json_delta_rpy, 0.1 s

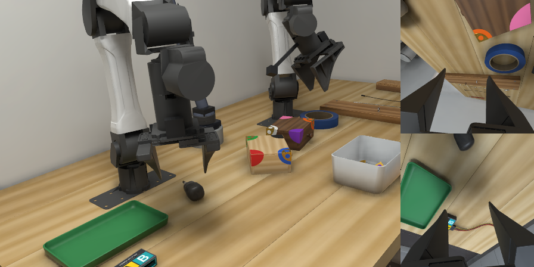R 267 -342 113, 8 0 -100, 67 74 5, 75. L 225 207 140, 40 33 -85, -82 54 -18, 75. Camera 757 -789 407, -66 67 -33, 73 68 -7

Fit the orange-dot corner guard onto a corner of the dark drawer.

{"done": true}
